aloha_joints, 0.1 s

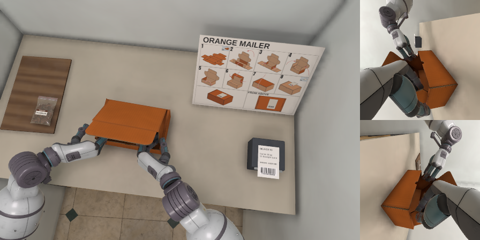R joints 47 37 -35 120 32 -48 -48, 733 -83 1003, 85 -7 -52, 13 99 9, 0, tips 20 47 152, 29 65 153, 6 69 153. L joints 38 23 -9 115 56 -61 -87, 750 143 999, 85 -7 -52, 2 100 -10, 47, tips 23 -12 155, 29 -78 156, 7 -81 155. Torso joints 497. Base. Camera 533 -183 1895, 31 4 -95, 12 -99 0
[0.658, 0.398, -0.154, 2.002, 0.971, -1.059, -1.521, 0.39, 0.023, -0.012, 0.155, 0.029, -0.078, 0.156, 0.007, -0.081, 0.155, 0.823, 0.643, -0.604, 2.102, 0.550, -0.839, -0.830, 0.00, 0.020, 0.047, 0.152, 0.029, 0.065, 0.153, 0.006, 0.069, 0.153, 0.497, 0.000, 0.000, 0.000]

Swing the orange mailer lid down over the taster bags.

[0.658, 0.398, -0.154, 2.001, 0.970, -1.059, -1.521, 0.51, 0.022, -0.003, 0.154, 0.029, -0.084, 0.157, 0.006, -0.087, 0.156, 0.823, 0.643, -0.605, 2.100, 0.552, -0.840, -0.831, 0.00, 0.022, 0.054, 0.149, 0.029, 0.056, 0.149, 0.006, 0.068, 0.153, 0.497, 0.000, 0.000, 0.000]
